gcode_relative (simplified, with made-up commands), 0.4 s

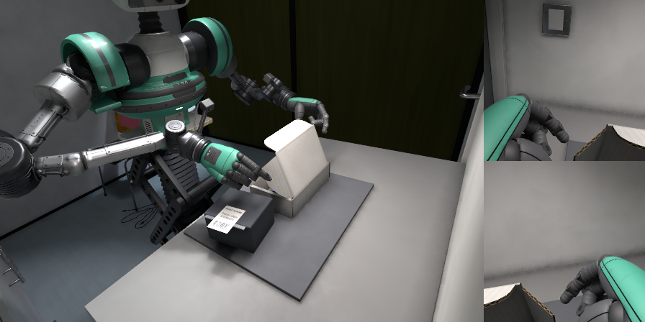R 463 -102 994, 52 55 -65, 84 -46 28, 20, tips 16 23 124, 15 72 125, 7 44 72, -10 40 64, -22 40 57. L 466 162 997, 50 -55 -67, -85 -44 -28, 20, tips 15 -23 124, 15 -71 125, 7 -44 70, -10 -41 63, -22 -40 57. Base. Camera 794 -521 1321, -60 65 -47, 77 63 -11

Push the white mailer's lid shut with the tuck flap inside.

T1 G91 G1 X7.7 Y-10.1 Z2.5 A-6.8 B1.1 C14.9 S20.0
T1 M100 (middle) -1.0 -0.1 0.3
T1 M100 (ring) 0.1 0.0 1.5
T1 M100 (little) 0.0 -0.1 1.1
T2 G91 G1 X7.5 Y8.3 Z4.1 A6.7 B1.0 C-14.9 S20.8
T2 M100 (middle) 0.0 0.0 3.7
T2 M100 (ring) 0.1 0.6 1.4
T2 M100 (little) 0.9 0.3 1.1
